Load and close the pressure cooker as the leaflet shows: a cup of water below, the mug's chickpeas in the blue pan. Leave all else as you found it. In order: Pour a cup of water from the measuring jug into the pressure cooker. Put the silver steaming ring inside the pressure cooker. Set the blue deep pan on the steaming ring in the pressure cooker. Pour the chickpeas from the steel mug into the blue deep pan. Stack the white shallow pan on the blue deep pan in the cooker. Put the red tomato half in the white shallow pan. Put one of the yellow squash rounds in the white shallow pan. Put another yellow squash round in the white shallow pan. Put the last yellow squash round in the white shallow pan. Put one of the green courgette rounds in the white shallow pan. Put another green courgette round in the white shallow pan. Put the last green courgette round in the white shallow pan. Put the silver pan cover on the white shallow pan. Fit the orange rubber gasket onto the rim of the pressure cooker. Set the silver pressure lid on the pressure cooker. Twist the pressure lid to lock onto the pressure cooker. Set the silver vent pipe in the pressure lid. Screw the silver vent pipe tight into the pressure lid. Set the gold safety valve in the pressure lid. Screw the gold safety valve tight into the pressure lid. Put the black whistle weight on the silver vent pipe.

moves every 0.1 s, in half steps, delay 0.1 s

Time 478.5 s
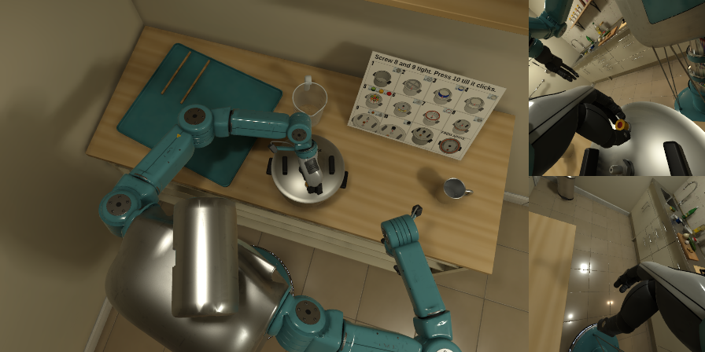C573 R571789282484595525553530421066t515507624i521588625m504588625e576742220 L515802337500600500454500589020t515472625i524438626m506436625e436748362

Li500506500m500504500
Li499500500m500504501
L499500502i499499499m500505500
Lm500505500
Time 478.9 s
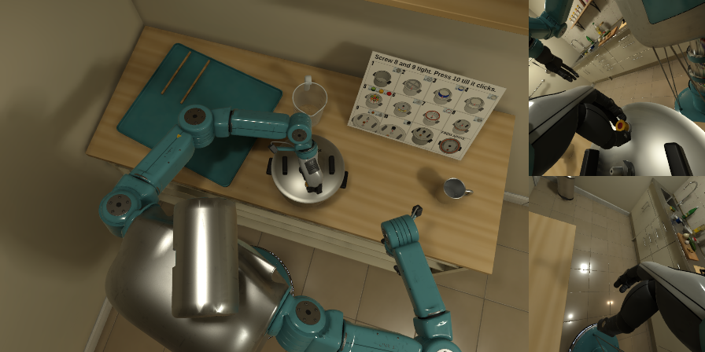C573 R571789281484595525553530421066t515507624i521588625m504588625e576742220 L515802337500600500454500589018t515473625i524440626m506440626e436748362

Lt500492498i499506498m500503498
Lt502479494i498513497m499509495
Lt503468488i497518494m499514492
Lt503468487m499515492
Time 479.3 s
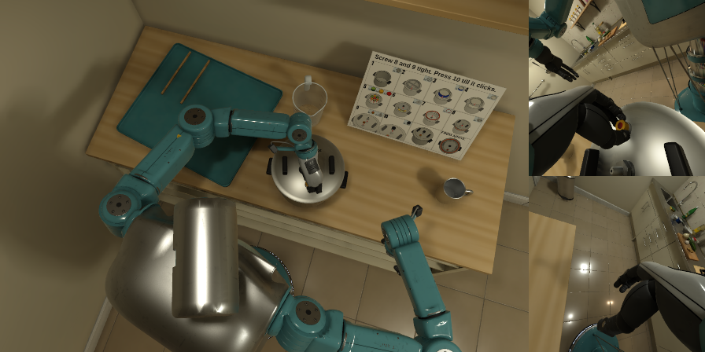C573 R571789281484595525553530421066t515507624i521588625m504588625e576742220 L515802337500600500454500589014t515471624i524441626m506442625e436748362

Lt503476492i498514495m499511495
Lt503473490i497516494m499513494
Lt503477491i497514494m499511494
L500500500500502500500
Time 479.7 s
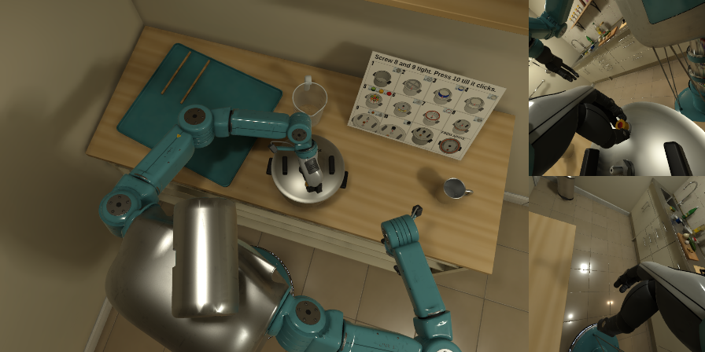C573 R571789281484595525553530421066t515507624i521588625m504588625e576742220 L515802337500600500454500589013t515470624i525442626m506442625e436748362

L500500500500510500500
L500500500500520500500
L500500500502526501500
L500500500502528501500
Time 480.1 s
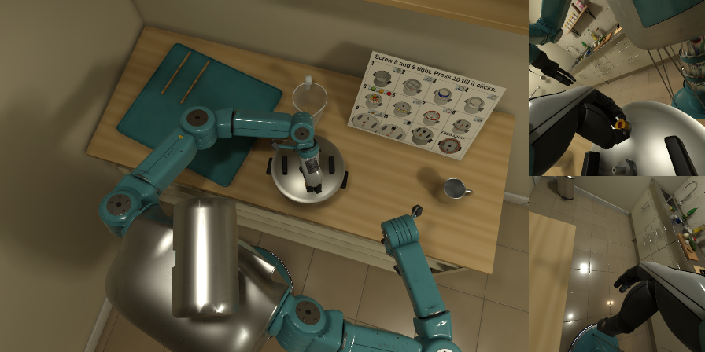C573 R571789282484595525553530421066t515507624i521588625m504588625e576742220 L515802337501600500463501593013t516470624i524441626m505443625e438748361

L500500500500528500500t500476491i497516494
L499500502500528500500t500473490i496518493m500511495
L497500501500528500500t499469488i496520492m500512494
L498498499502526501500t499468487i496521491m501513494
